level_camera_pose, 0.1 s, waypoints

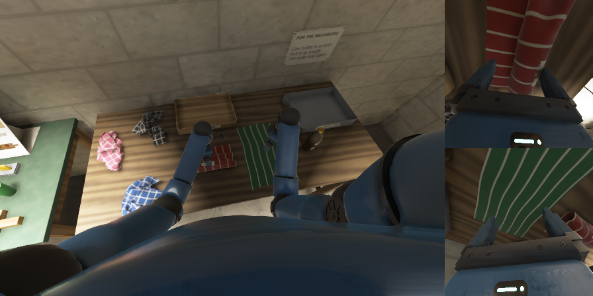R 239 726 434, -2 99 14, -63 9 -77, 94. L -77 795 394, 0 100 0, 19 0 -98, 94. Base. Camera 865, 0 88 48, 100 0 0
R560681358498599514437509423094 L481699348500600500519500402094 B500500500

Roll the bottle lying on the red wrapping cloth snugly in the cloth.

R560681359 L479697359500600500519500402094
